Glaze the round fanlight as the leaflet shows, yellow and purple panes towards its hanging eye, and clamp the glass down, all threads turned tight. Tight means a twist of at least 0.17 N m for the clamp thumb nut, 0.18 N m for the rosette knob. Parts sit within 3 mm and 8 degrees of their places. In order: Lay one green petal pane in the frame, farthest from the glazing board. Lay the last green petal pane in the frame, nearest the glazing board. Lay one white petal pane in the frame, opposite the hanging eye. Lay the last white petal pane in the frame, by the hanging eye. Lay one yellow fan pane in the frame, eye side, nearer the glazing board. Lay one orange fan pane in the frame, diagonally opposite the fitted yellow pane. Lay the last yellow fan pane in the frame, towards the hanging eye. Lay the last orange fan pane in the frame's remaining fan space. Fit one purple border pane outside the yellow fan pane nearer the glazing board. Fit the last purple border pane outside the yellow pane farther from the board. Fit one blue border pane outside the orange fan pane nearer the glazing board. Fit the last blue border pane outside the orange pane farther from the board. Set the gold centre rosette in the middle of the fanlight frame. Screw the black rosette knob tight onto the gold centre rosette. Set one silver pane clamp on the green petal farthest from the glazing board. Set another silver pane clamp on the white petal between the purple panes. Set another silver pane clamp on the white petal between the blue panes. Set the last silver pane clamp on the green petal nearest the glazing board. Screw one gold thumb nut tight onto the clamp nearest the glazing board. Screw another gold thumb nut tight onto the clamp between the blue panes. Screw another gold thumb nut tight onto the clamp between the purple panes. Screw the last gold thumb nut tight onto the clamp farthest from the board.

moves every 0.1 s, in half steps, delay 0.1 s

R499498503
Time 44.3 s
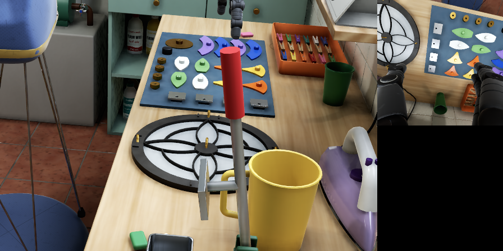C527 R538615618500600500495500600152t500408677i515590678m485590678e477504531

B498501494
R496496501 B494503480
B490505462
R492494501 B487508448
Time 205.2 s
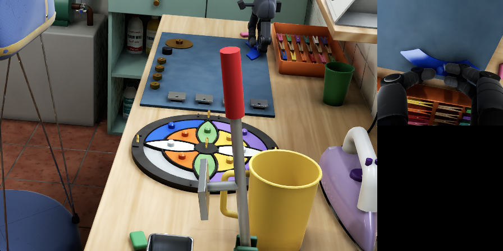C527 R571667711500600501490500600015t500480659i515518660m485518660e508549627

Rt500503500i500495500m500495500
Rt500503500i500500499m500495500
Rt500498500i500501499m500495500
Rm500495500
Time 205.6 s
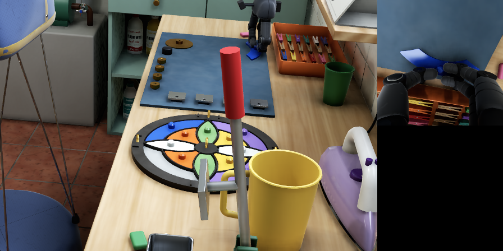C527 R571667711500600501490499600008t500484659i515515661m485512660e508549627

Rt500500499i500499500m500499500
Rt500503499i500497499m500500499
Rt500506497i500495498m500499498
Rm500498498
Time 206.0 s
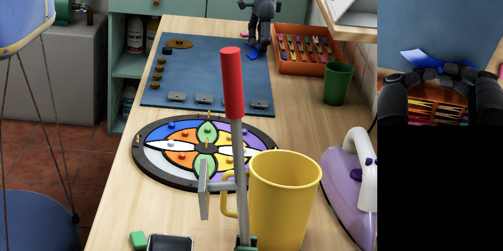C527 R571667711500600501490499600007t500483658i515516660m485509660e508549627

Rt500505498i500495498
hold
Rm500499500
Rt500505498i500494498m500499500
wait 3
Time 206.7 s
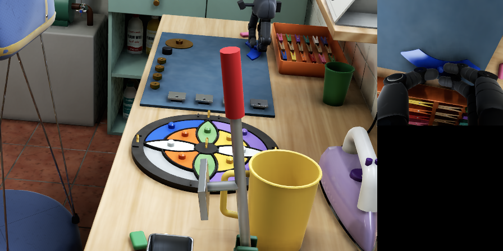C527 R571667711500600501490499600004t500485658i515516661m485507658e508549627

hold
R497498503
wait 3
R498496501
R498492501
R498480501
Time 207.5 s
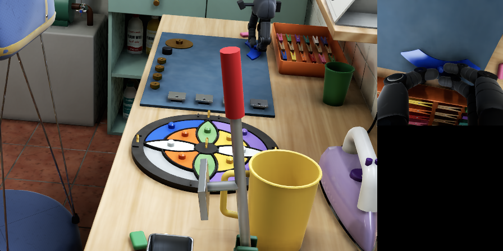C527 R571667712500600501490499600003t500485659i515516661m485507658e508549628

R497464497i500493496m500499500
R493452485498506501500
R486450469498512501500t500505497i500492496m500498500e492466473
R475462439500522500500t500506497e486448440
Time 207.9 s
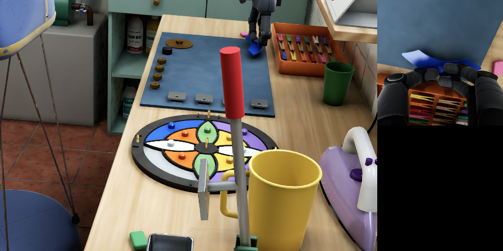C527 R571660710500600500492500600003t500485659i515516661m485506658e507545626

R463474409500534500500e486458405
R456484388501542502500e487484379
R453490381501544502500e484500369
R450492375499546503500e473480376
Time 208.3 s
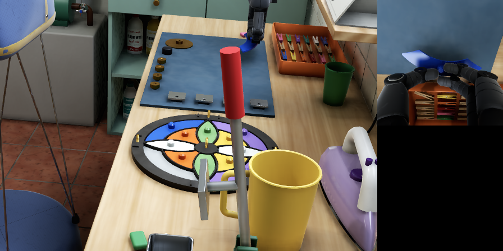C527 R564655693501600500514500599002t500486659i515516661m485505658e504536607

R449490378499546503500e465472389
R449490378499546503500e462482386
R450492380499546503500e462504381
R452492379499546503500e457510381
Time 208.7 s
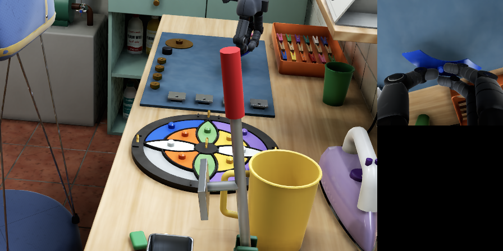C527 R554653667501600500546499589002t500486659i515516661m485505658e497532580

R451492377498546501500e450508384
R450490380498546501500e443504389
R451490382499544503500e440502397
R451492382499544503500e431476410
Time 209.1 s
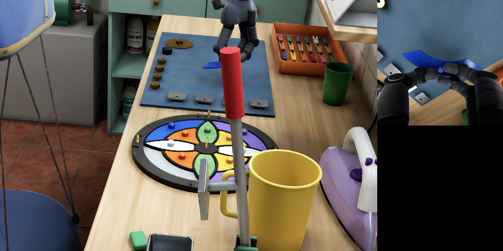C527 R544652640501600500573499568002t500486659i515516661m485505658e486532554

R450494380499546503500e426476413
R450496380498546501500e426500408
R452500379498546501500e423518403
R452502379499546503500e419520407
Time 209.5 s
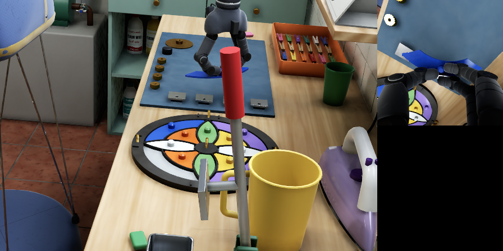C527 R534651615501600500592499540002t500486659i515516661m485505658e470529534

R452504379499546503500e415520413
R451504382498546501500e412524417
R451502382498544501500e410526422
R450502380498546501500e405526426
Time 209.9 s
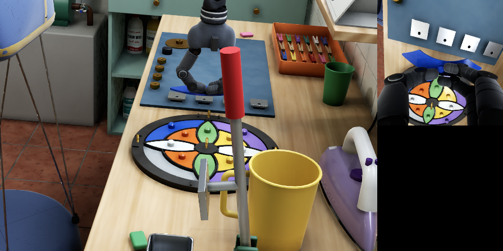C527 R524653588500600501600499507002t500486659i515516661m485505658e451533515

R450504380498546501500e403528432
R452504384498544501500e407530439
R453504381498544501500e405532444
R453502381498546501500e402534448
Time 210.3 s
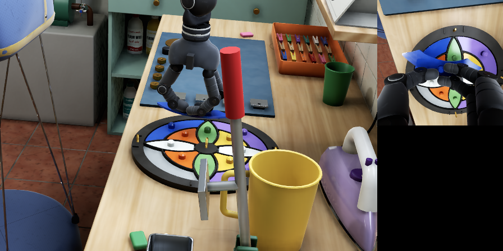C527 R513654562500600501596500474002t500486659i515516661m485505658e430539500

R451504382498546501500e405536455
R456508393498540501500e418534465
R464514411498534501500e436530474
R475524441496524502500e461528482
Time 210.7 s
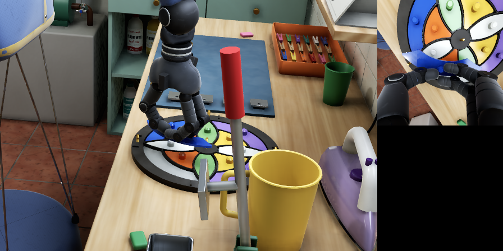C527 R504656537500600501583500444002t500486659i515516661m485505658e410546490

R487532471496512502500e484524490
R496528491497504499500e498516496
R497520499
R499508503
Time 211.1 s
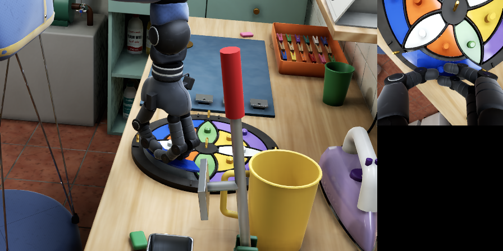C527 R500662528500600500576501435002t500486659i515516661m485505658e405550487

R499500503
hold
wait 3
R500494504
hold
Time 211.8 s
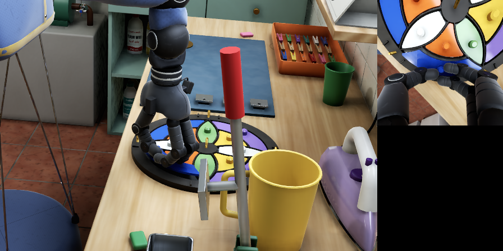C527 R500664528500600500576500435002t500486659i515516661m485505658e405551487

hold
hold
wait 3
R499498503500502500500
R499502503500504500500
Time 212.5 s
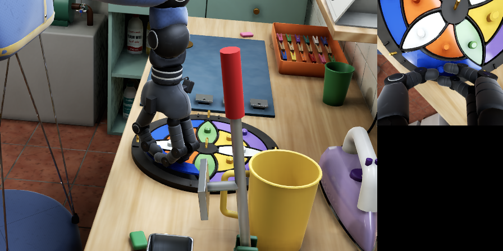C527 R500664528500600500576500435002t500486659i515516661m485505658e405551487

R498506501500504500500
R500508500
R499508503500502500500
R499506503
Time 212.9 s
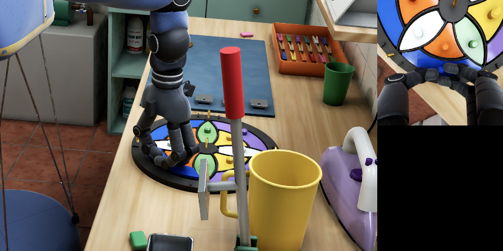C527 R501666528500600500574500433002t500486659i515516661m485505658e405551487

R499504503
R499502503
hold
hold
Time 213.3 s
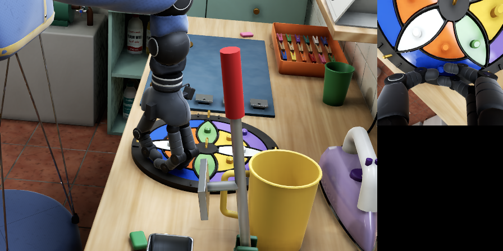C527 R501667528500600500574500433002t500486659i515516661m485505658e406552487

Rt500504498i500493497
Rt500501499i500498499
Rt500499500i500501500m500501500
Rt500498500i500502500m500502500
Rt500496500i500504500m500504500
Rt500495500i500505500m500505500
Rt500493500i500506500m500512501
Rt500496500m500512502
Ri500502500
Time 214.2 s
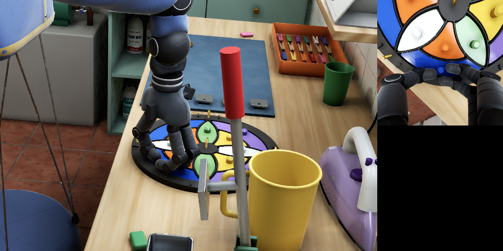C527 R501667528500600500574500433013t500480659i515521661m485511658e406552487

Ri500501499
Ri500500499m500503501
Ri500497499
Rm500503501
hold
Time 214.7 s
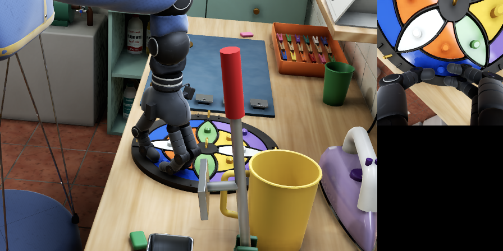C527 R501667528500600500574500433020t500478659i515522660m485519659e406552487

hold
hold
R498488501t500496500i500505501m500507502
R499476503t500495500m500509502
R498460505m500506501
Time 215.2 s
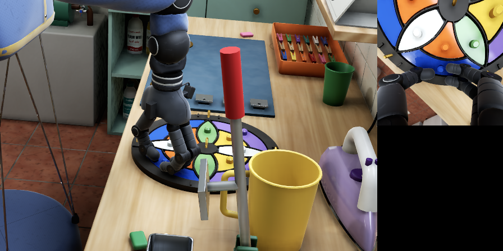C527 R501666528500600500574500433024t500476659i515522660m485523661e405552487

R498450514500498500500i500502500m500501499
R499452538500492500500e510476508
R503460565500484500500m500498499
R506472596498478501500
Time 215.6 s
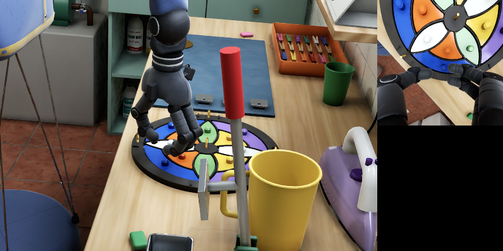C527 R501657533501600500577500436030t500473659i515525660m485527660e405549488

R504484617499474503500e564474524
R505490627501470502500e570472530
R503490628503470501500e573474535
R503492628503470501500e576478538
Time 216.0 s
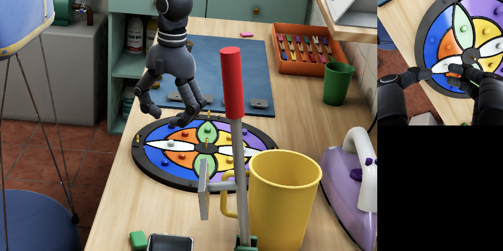C527 R502654558500600499588500452030t500473659i515525660m485526660e418542493

R503492628502470499500e579478543
R504490630502468499500e585478552
R506490629502468499500e584478554
R506490629503470501500e587482562
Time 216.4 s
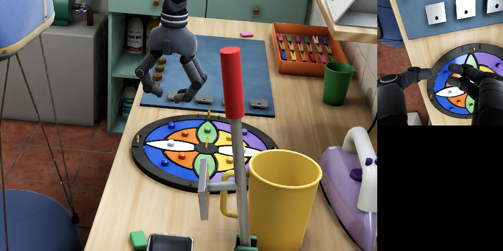C527 R503653584500600499596500473030t500473659i515525660m485526660e436536504

R504490630503470501500e588484568
R504490630503470501500e586484573
R505492627502470499500e583484577
R506494629502470499500e584490583
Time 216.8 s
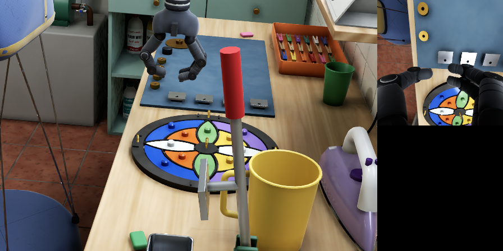C527 R504651611500600499600500495030t500473659i515525660m485526660e456530520

R504498630502470499500e582492588
R504502630503470501500e577496593
R505504627503470501500e572496597
R506504629502470499500
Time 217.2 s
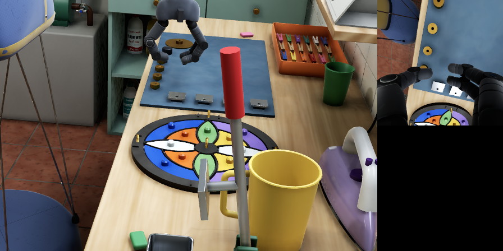C527 R505652639500600499599501517030t500473659i515525660m485526660e474527540

R504504625502470499500
R503504628502470499500e560506604
R503504628502470499500e554502610
R504504630502470499500e548502610
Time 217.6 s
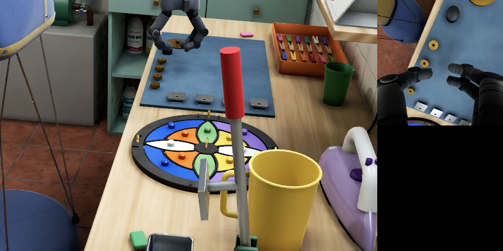C527 R506653665500600499592501538030t500473659i515525660m485526660e489527564

R503504628502470499500e542506613
R504504625502470499500e536508613
R504504625502470499500e530508616
R503508624502472499500e524510612
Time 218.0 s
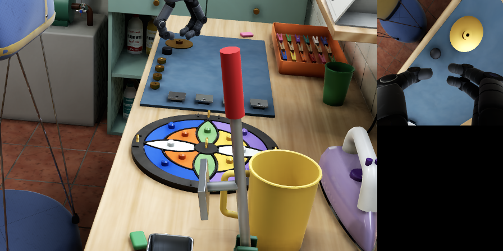C527 R508654692499600499581501558030t500473659i515525660m485526660e498526590

R502510616502474499500e519512605
R502518587502480499500
R501524556501486497500
R499524527
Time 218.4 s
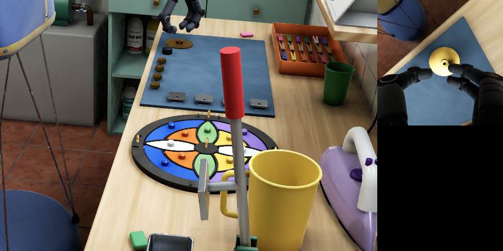C527 R508658714499600499570501571030t500473659i515525660m485526660e502528613

R500516509502498499500
R498508501
hold
hold
